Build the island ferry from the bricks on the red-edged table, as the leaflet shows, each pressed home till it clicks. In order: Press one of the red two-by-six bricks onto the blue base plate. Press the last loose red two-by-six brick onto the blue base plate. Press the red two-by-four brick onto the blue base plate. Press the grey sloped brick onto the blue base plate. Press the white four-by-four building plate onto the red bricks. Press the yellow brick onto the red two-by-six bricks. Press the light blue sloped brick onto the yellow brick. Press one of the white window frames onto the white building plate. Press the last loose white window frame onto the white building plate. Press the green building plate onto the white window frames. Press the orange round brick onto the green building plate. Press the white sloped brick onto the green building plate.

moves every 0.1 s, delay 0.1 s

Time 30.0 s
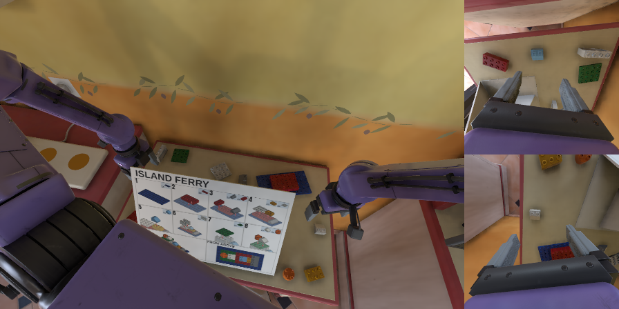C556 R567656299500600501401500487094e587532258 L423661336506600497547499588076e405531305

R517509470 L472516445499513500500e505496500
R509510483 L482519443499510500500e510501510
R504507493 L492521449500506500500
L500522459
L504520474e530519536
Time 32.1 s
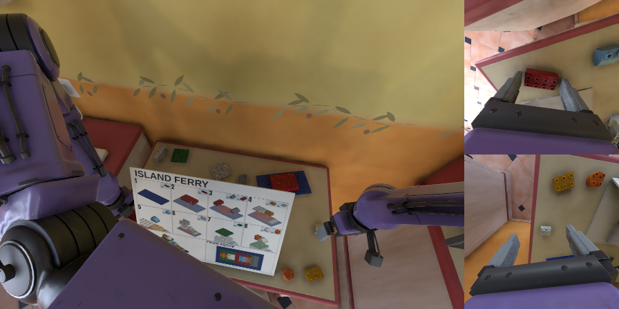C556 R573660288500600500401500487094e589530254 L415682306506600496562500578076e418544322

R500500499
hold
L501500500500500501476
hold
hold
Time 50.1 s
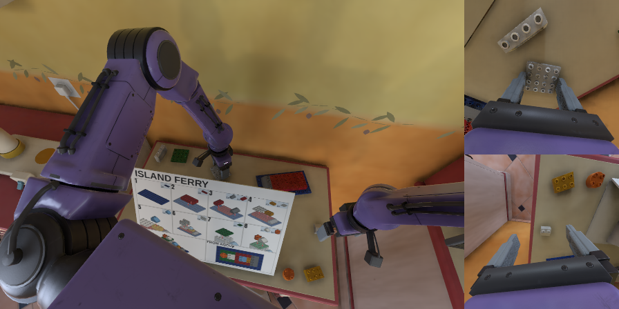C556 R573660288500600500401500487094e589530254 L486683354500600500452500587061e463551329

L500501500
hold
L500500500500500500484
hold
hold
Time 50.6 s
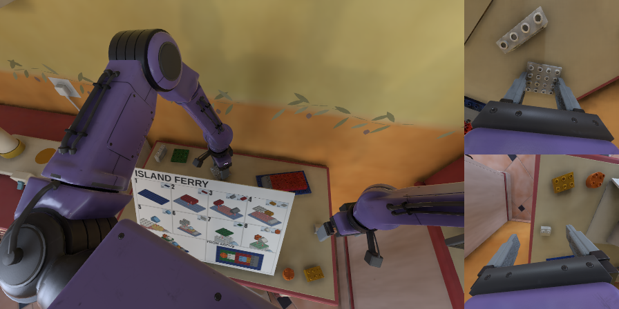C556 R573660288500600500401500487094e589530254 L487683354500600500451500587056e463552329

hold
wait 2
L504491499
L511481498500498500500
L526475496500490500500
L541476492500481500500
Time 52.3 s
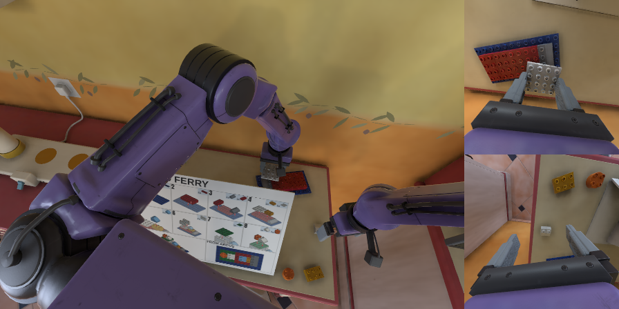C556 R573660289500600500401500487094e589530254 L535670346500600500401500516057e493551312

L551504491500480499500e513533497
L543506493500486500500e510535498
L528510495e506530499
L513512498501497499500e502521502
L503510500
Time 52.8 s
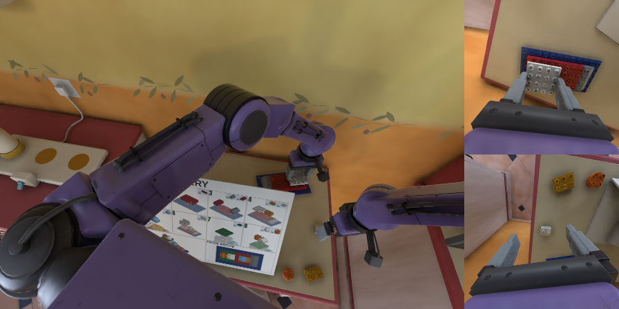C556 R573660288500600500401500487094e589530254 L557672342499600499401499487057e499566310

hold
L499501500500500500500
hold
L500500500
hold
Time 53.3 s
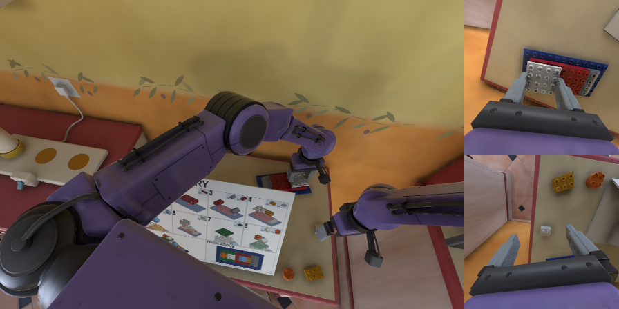C556 R573660288500600500401500487094e589530254 L558675342500600500401500487057e499569310

hold
hold
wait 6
L499501500
L498502499
L498503499e498502503
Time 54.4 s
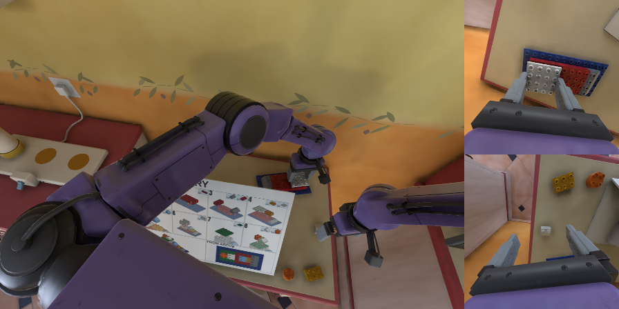C556 R573660288500600500401500487094e589530254 L558675342500600500401500487057e499569310

L499503500e497504504
L500503500e496506505
L500504500e497505503
L500505500e497507504
L500508500e498509503
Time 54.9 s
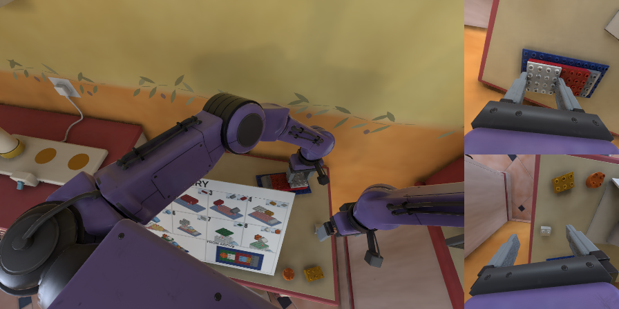C556 R573660288500600500401500487094e589530254 L558676342500600500401500486057e498570312

L500511500500500499500e498506504
L500512499500500497500
L500513499500500496500
L500513499500500496500
L500514500499500500500
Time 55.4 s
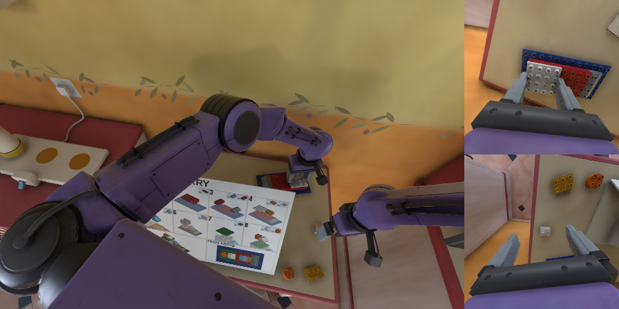C556 R573660289500600501401500487094e590530255 L558677343503600501401503486057e497571314

L500514500499500505500
L501514499498500507500
L500514500499500507500
L500514500499500503500e500516499
L500513500500500497500e492504507
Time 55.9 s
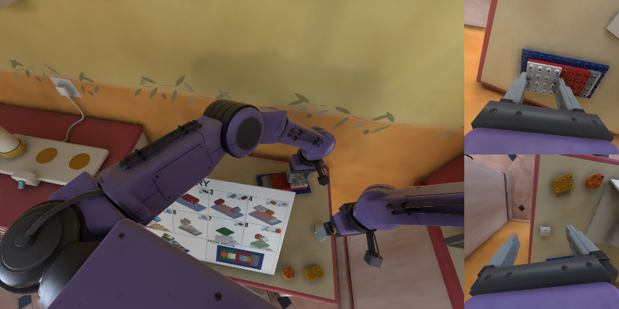C556 R573660289500600501401500487094e590530255 L558677343498600500401498486057e499574313

L500513500501500493500
L500513500500500492500
L500513500499500498500
L500513499499500501500
hold
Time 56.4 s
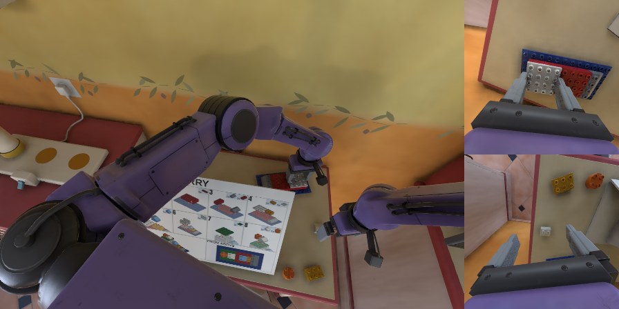C556 R573660289500600501401500487094e589530255 L558677343501600501401501486057e496572315

L500513499499500502500
hold
hold
hold
R498494497 L500507499
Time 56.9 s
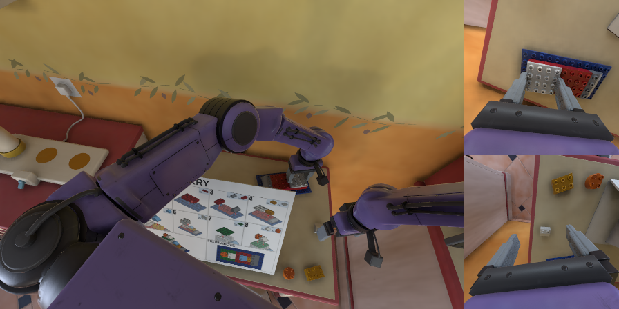C556 R573660289500600501401500487094e590530255 L558677343501600500401501486057e497573315

R495489493499499500500e500489490 L500501499
R496489494e508493488 L500500499
R498495496e519503489
Re526511490
R497501495500499500466e524512491 L500500499500500500515
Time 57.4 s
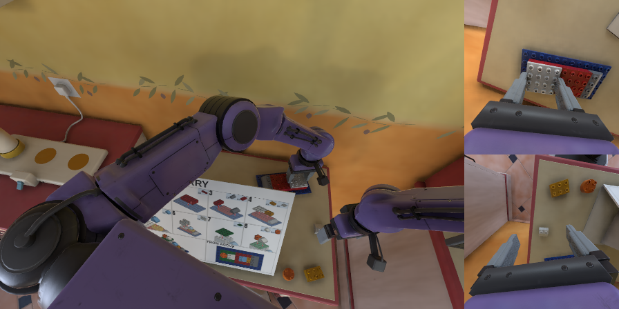C556 R571656286500600500401500486094e592528250 L558677342500600500401500486057e496572314

R486503478500496500500e506501496 L500500499500500500508
R474508461500494500500e482491507 L499499500
R469519453501493500500e463493523 L497489501
R471531456500494500500e465508534 L492478501
R478538468e486528533 L480467504
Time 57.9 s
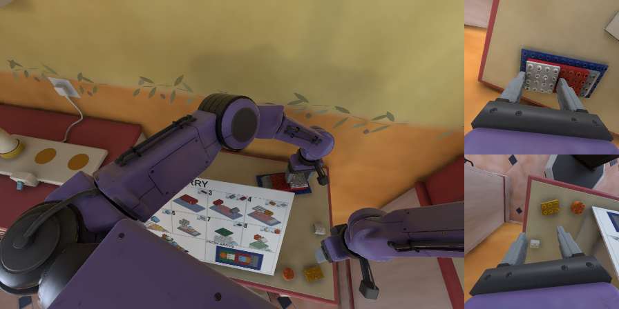C556 R563661273500600501402501479060e590528251 L557675342500600500401500486065e496571314

R487539481499498501500e507540525 L465463506
R496532492e514536516 L452465508
R499521497e510525509 L443472508
R499510499e505513504 L436480509
Re503505501 L433485509
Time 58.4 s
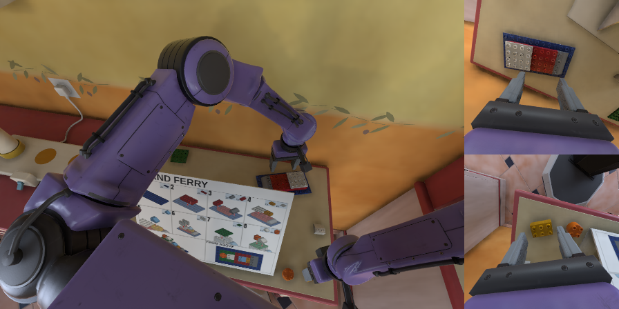C556 R558675265499600500403499476060e589542262 L538660345500600501401501486065e484550318

L432490510
L434494509
L435498509
L438501509e458490506
R500500500 L446504508
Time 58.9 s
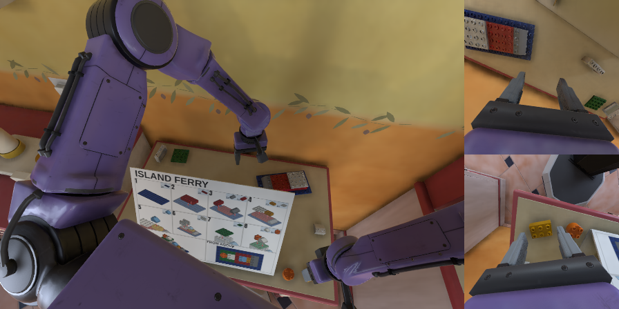C556 R558676265499600500403499476060e590543263 L508657349501600501401501486065e465537322

L456507506
L471509504
L483509502
L493506501
hold
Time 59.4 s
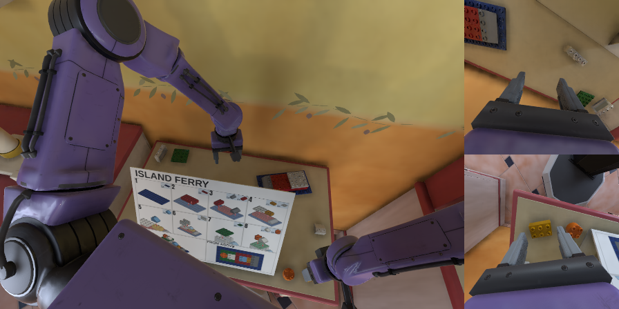C556 R559676265500600500403500476060e590543262 L493660351500600500401500486065e453536323

hold
R500501500
R501507500
R502513500
R502517500
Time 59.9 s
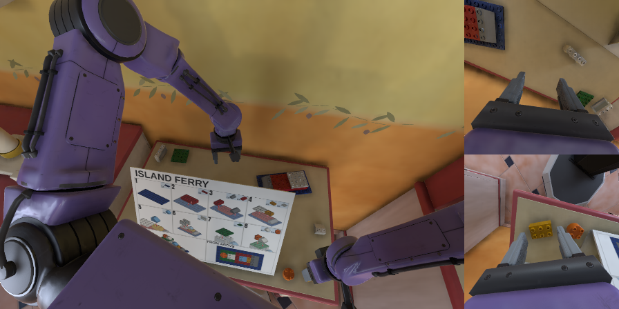C556 R559677266500600500403500476060e591544263 L493660351500600500401500486065e453536324

R501517499500500499500
R500513500
R499508500
R500503500
hold
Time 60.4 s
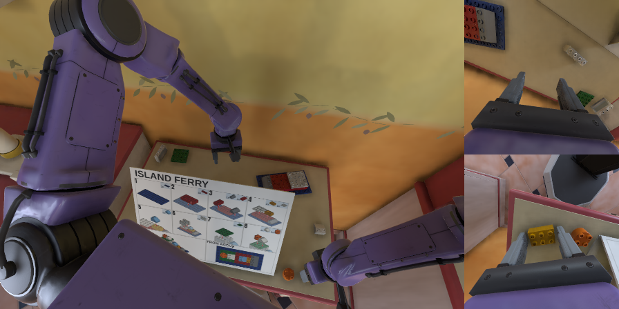C556 R559683265500600500403500476060e592551265 L493660351500600500401500486065e453536324

hold
R500500500501500500476
hold
hold
hold
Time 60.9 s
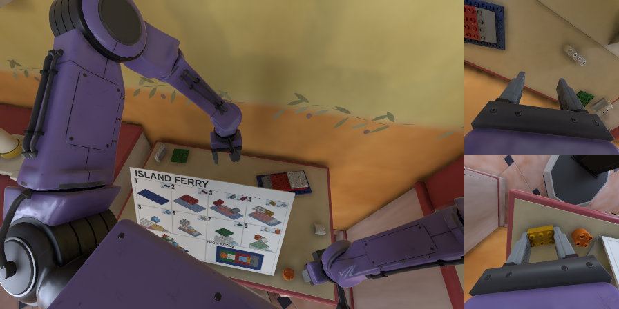C556 R559683265500600501403501476047e593552264 L493660351500600500401500486065e453536324

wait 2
R502492508
R504484517
R506480535499500500500
R506482552500500500500e469475505
R504483566e495493499
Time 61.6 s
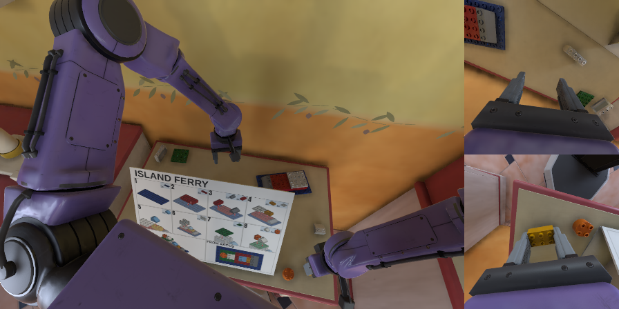C556 R560679271501600500403501476047e587545265 L493660351500600500401500486065e453536324

R501485571e521511494
R498486571
R494487571
R485489570500502501500
R476492568500505500500
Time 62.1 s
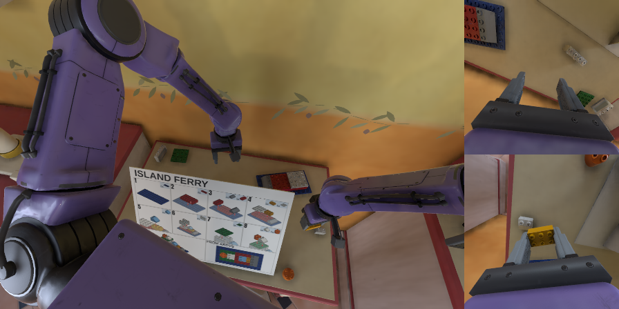C556 R560672303500600500403500476047e589548265 L492660351500600500401500486065e453536324

R468497565501507500500e474531522
R463501562502508500500e468535522
R463504554502506500500e466538520
R467505545501504500500e465536516
R476508530e473529510 L500500499
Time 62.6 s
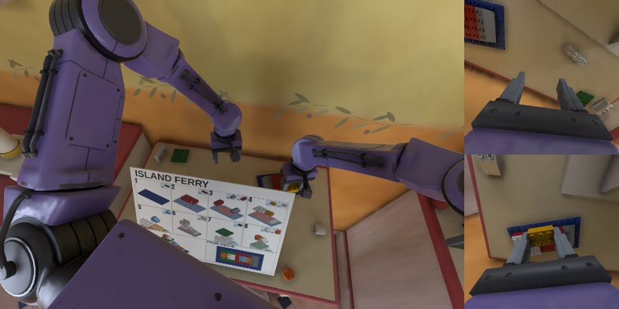C556 R546670332500600500401500485047e578563274 L493660351500600500401500486065e453536323

R486512515e483520505
R495511505e493512502
hold
R501502500501500500500
hold
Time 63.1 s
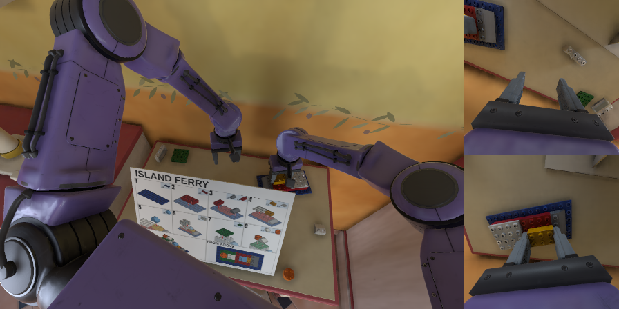C556 R540674340500600500401500487047e570572277 L493660351500600500401500486065e453536324

hold
hold
hold
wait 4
R500501498
R500502498
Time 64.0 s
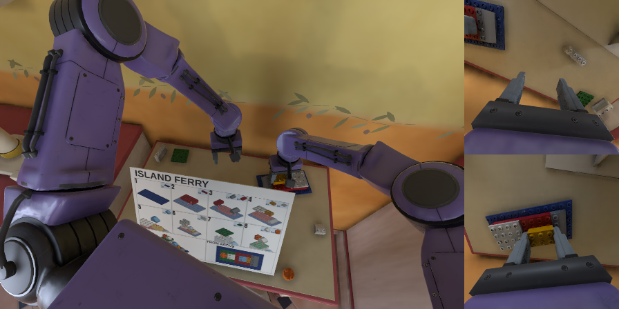C556 R540674340500600501401500487047e571572277 L493660351500600500401500486065e453536323

R500503498
R500503499
R500504499
R500504500
R500506500
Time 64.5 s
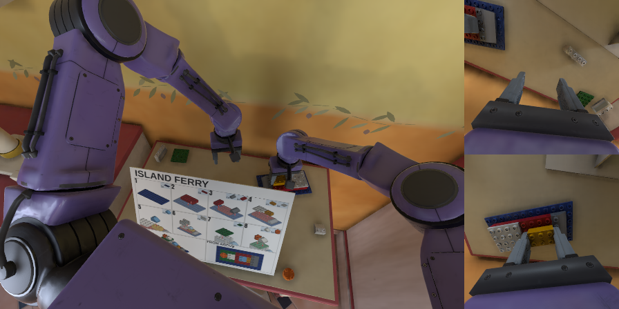C556 R540676339500600501401500487047e570573277 L493660351500600500401500486065e453536324

R500508500
R500510500
R500512500499500500500
hold
hold
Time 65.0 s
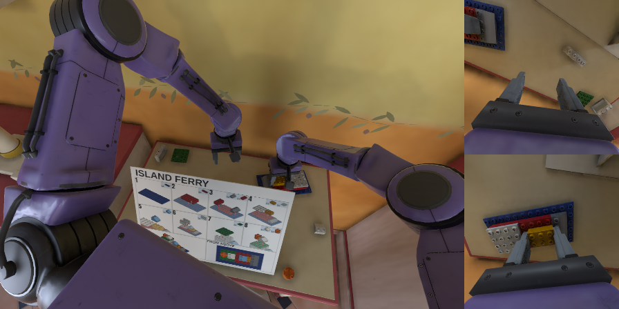C556 R540677340500600501401500487047e570574278 L493660351500600500401500486065e454536324

hold
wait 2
R500505500 L494495502
R500501500500500500514 L484490503499498500500
R500500500500500500508 L469489501500491500500
R500498500 L457492498500482500479
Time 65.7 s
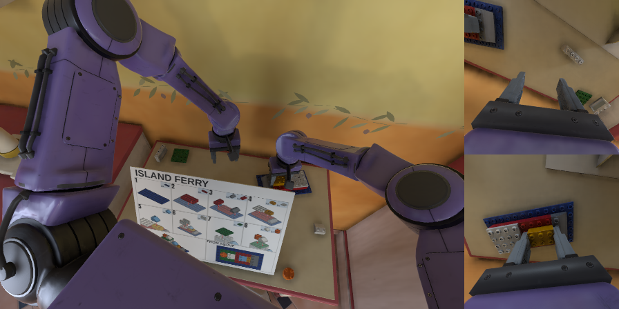C556 R540677340500600500401500487047e570574278 L490658351500600500401500486065e451535323

R500487499 L452496495500473500500
R503476495 L452499495500468500500e480488492
R516469482 L452502495500466500500
R530469466e539454482 L451504496500467500500
R540472453 L450506496499468501500
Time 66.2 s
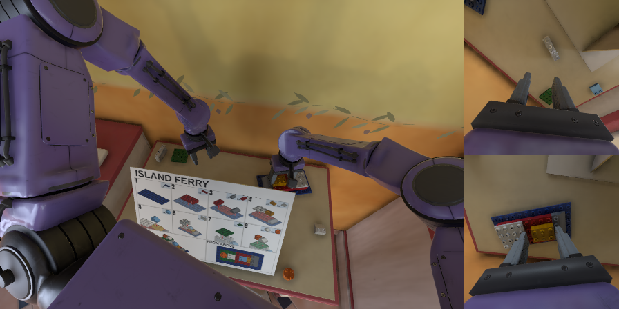C556 R542670337500600501401500487055e573566276 L470657350501600500415501448044e442529319

R543476446 L449507495500470501500
R542479442 L447508494500472501500
R540482440e537463462 L444510493500474500500
R535484439e534468460 L443513490500477500500
R531487439 L443515487500479500500
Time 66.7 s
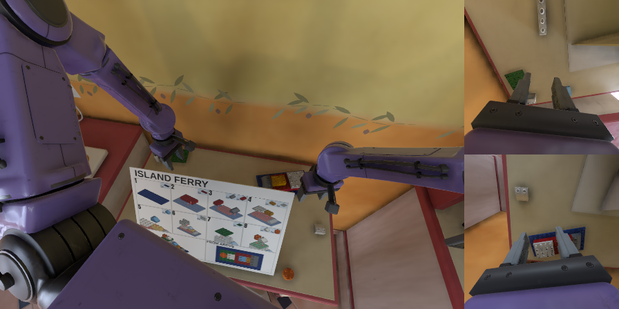C556 R560659314500600502401500487055e592545262 L445660347500600500448500414044e432528317

R527496445 L446518483500481501500
R522506453 L450520481500484501500
R515512467498500500500 L459523481500489501500
R509512480 L469525485500494501500
R504508491 L482523490
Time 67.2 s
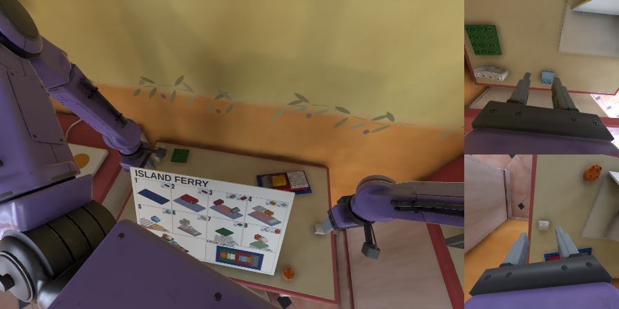C556 R572658291500600501401500487055e601536249 L422669340501600500475500403044e420533317

L492518495
L498510498
hold
hold
hold
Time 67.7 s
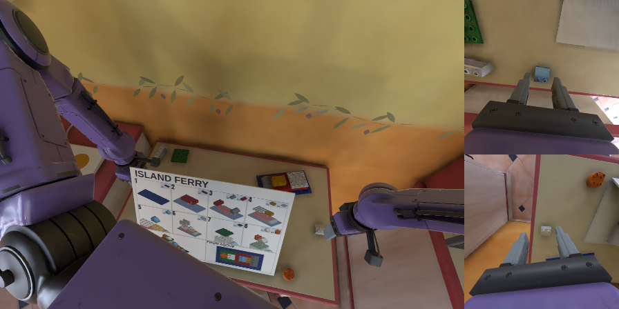C556 R573660288500600500401500487055e602536249 L417676337500600500477500403044e418539319

hold
hold
hold
L501506500500499500500
L501513500
L500518499
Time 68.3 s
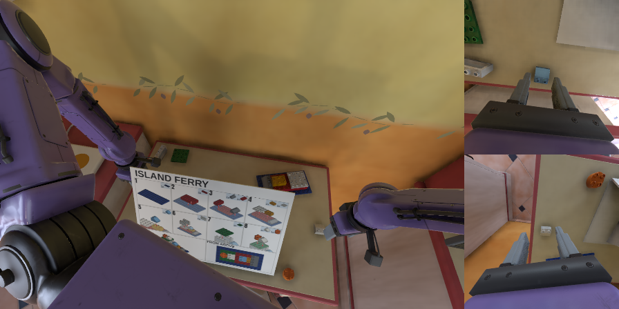C556 R573660289500600500401500487055e602537249 L417677337500600500477500403044e418539320

L499517500
L499513500
L500507500
hold
hold
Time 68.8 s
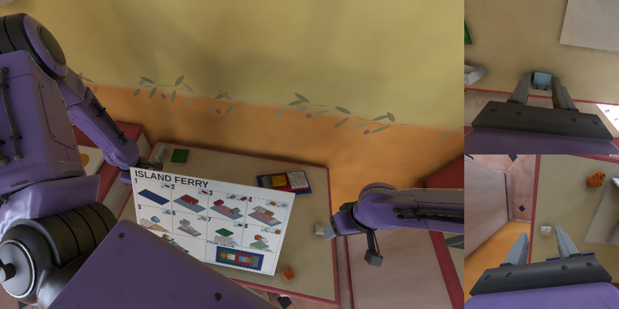C556 R573660289500600500401500487055e602536249 L417683337500600500478500403044e419545323

hold
L500501500501500500476
hold
hold
hold
hold
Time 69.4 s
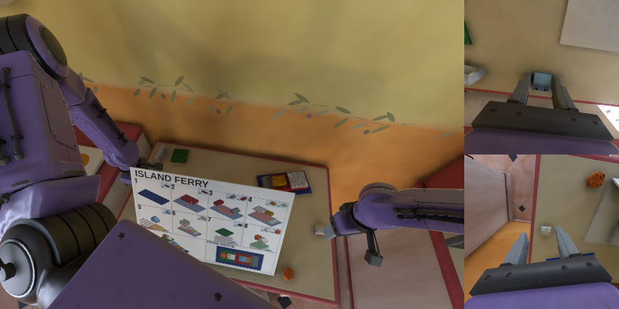C556 R573660289500600500401500487055e602537249 L417683337500600501478501403039e419546323

hold
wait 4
L503489502500502500500
L509479506500505500500
L522474512500514500500
L536477515499524500500e515482496
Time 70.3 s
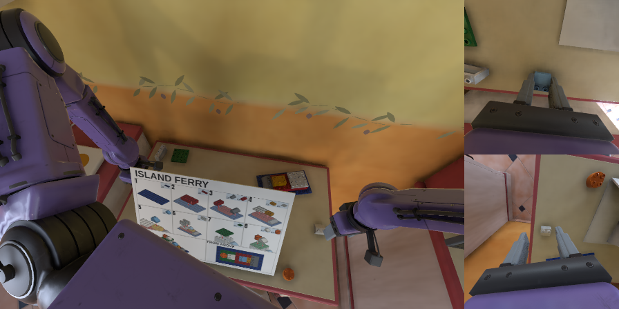C556 R573660288500600500401500487055e602537249 L418680338500600501475501403030e420542322

L547482515499531500500
L551486513499533500500
L553490509500533500500
L554491507500533499500
L555492505500533499500
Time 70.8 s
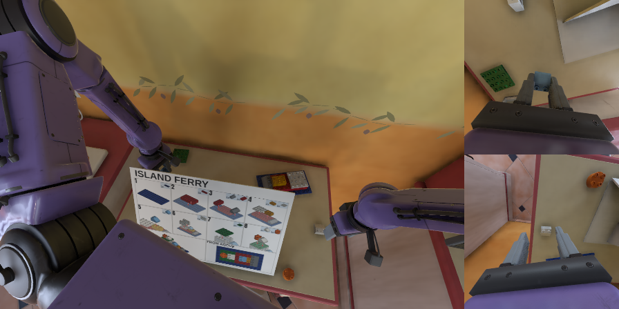C556 R573660289500600500401500487055e602536249 L438672344500600500435500424030e430536322

L555493505500533499500
L555494503500532500500
L556495502500532500500e520503504
Re503502498 L556495501500533500500e518505504
L555495500500533499500
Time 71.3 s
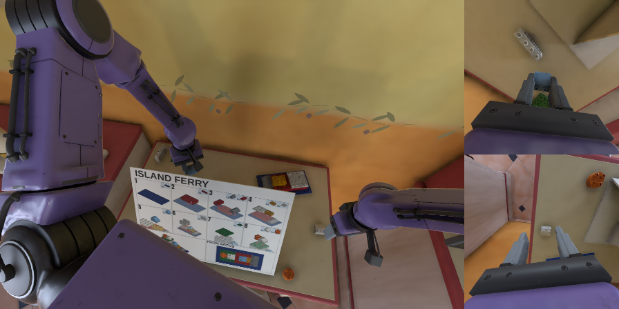C556 R573660289500600500401500487055e602536249 L464669346500600500406500467030e443536324

L554496499500533499500
L555496499500533499500
L554497498500534500500
L554497498500534500500
L553497497500534499500e517516506
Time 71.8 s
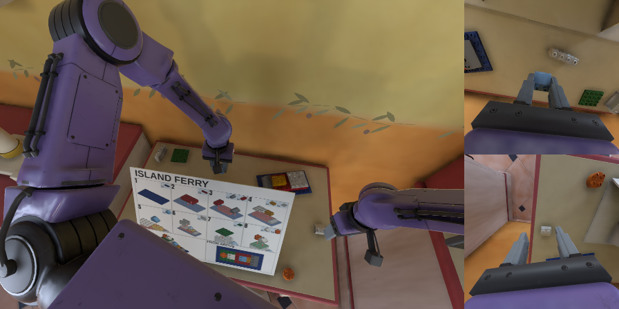C556 R573660289500600500401500487055e602537249 L489667346500600500402500520030e451540326

L553497496500534499500e516518506
L552497495500535499500e518519505
L551498495500536499500e521520503
L551498494500537499500e522520502
L550499493500537499500e523521501
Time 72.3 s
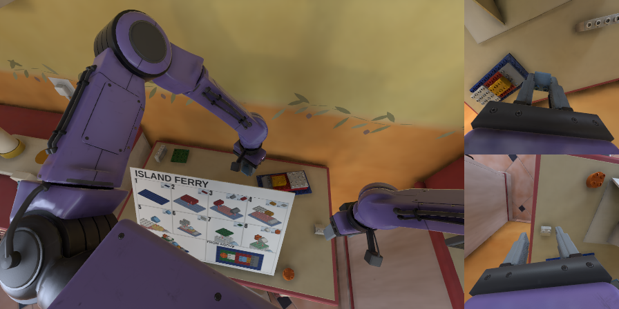C556 R573660289500600500401500487055e602537249 L513666344500600500428500569030e460548328

L548499492501537500500e523522500
L546500492501535500500
L543502492500529499500
L537505492500521499500
L524510494500512499500
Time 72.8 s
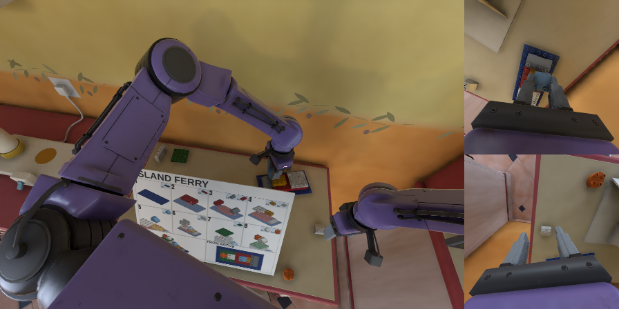C556 R573660289500600500401500487055e602537249 L535665341500600500476500597030e471558328

L511513497
L503510500
hold
L499501500
hold
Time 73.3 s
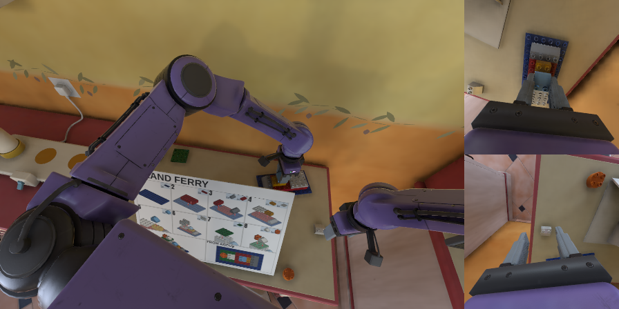C556 R573660289500600500401500487055e602537249 L542670340501600500487500599030e476563326

hold
hold
hold
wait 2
L502501500
L503502500
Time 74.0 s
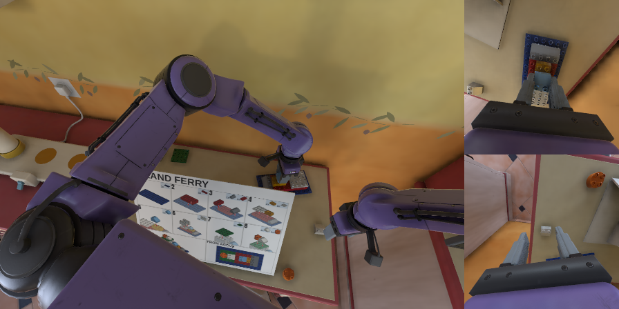C556 R573660289500600500401500487055e602537249 L542670340501600500487500599030e476563327

hold
L501503499
L500504500501500500500
L500505500
L500506500
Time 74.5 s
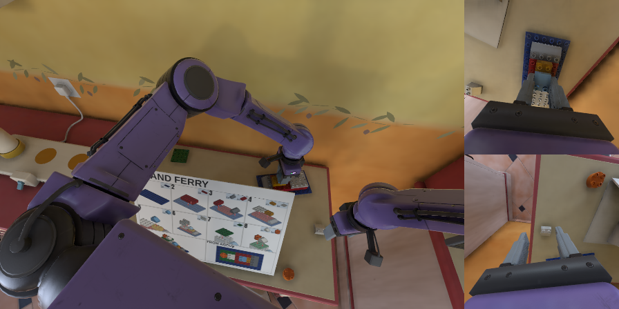C556 R573660289500600500401500487055e602537249 L542671340500600500487500599030e477564326

L500508500
L500509500
L500509500
hold
hold
hold
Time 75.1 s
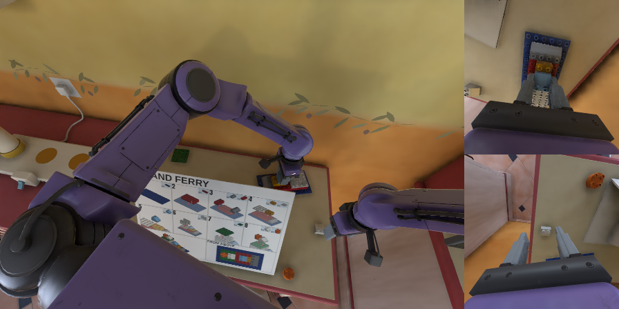C556 R574660289500600500401500487055e603537250 L543672340501600501487499599030e478565327

hold
hold
L500504500
L500501500499500501514
L500500500499500501508
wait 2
L499497499
